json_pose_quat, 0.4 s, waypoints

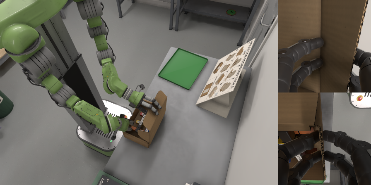R 403 -130 856, 4 47 -88, -100 2 -4, 0, tips 18 -10 145, 18 3 144, -18 4 145, -18 -9 146. L 563 -73 1033, 93 -1 -36, 36 1 93, 4, tips 18 11 147, 18 -10 146, -18 -10 146, -18 9 146. Base. Camera 755 -497 1900, -31 47 -83, 90 44 -9
{"right": {"position": [0.403, -0.130, 0.856], "rotation": [0.186, -0.683, 0.688, 0.157], "gripper": 0.000, "thumb": [0.018, -0.010, 0.145], "index": [0.018, 0.003, 0.144], "middle": [-0.018, 0.004, 0.145], "ring": [-0.018, -0.009, 0.146]}, "left": {"position": [0.563, -0.073, 1.033], "rotation": [0.405, 0.581, 0.583, 0.398], "gripper": 0.004, "thumb": [0.018, 0.011, 0.147], "index": [0.018, -0.010, 0.146], "middle": [-0.018, -0.010, 0.146], "ring": [-0.018, 0.009, 0.146]}, "base": [0.000, 0.000, 0.000]}

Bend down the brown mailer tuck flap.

{"right": {"rotation": [0.184, -0.686, 0.685, 0.159], "thumb": [0.018, 0.011, 0.134], "index": [0.018, -0.025, 0.125], "middle": [-0.018, -0.026, 0.124], "ring": [-0.018, 0.026, 0.124]}, "left": {"position": [0.559, -0.075, 1.058], "rotation": [0.234, 0.669, 0.667, 0.230], "gripper": 0.021, "thumb": [0.019, 0.019, 0.147], "index": [0.018, -0.020, 0.147], "middle": [-0.018, -0.020, 0.146], "ring": [-0.018, 0.018, 0.147]}}
